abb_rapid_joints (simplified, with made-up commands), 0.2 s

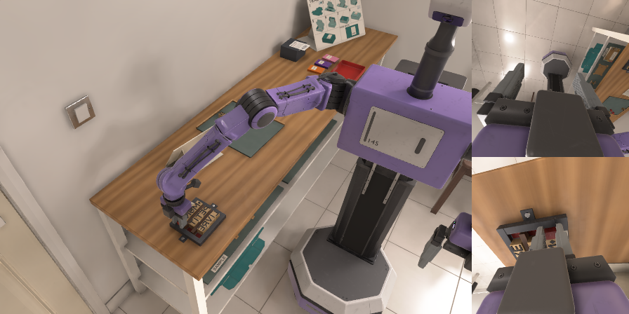R joints 106 21 -18 56 32 -58 -19, 562 -511 37, 0 0 -100, -2 -100 0, 22. L joints 146 8 26 56 19 -117 55, 573 191 469, 0 0 -100, 0 -100 0, 94. Torso joints 780. Base. Camera 1018 36 1033, -58 -40 -71, -57 82 0
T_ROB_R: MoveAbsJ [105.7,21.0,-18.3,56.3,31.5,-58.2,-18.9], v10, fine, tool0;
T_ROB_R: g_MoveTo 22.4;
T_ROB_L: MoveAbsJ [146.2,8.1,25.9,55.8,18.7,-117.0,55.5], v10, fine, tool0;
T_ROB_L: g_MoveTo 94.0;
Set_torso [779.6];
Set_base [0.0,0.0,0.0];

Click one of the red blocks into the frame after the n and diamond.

T_ROB_R: MoveAbsJ [105.1,21.1,-18.1,55.8,31.6,-58.2,-18.9], v20, fine, tool0;
T_ROB_R: g_MoveTo 16.4;
T_ROB_L: MoveAbsJ [146.1,8.0,25.9,55.6,18.8,-117.1,55.6], v10, fine, tool0;
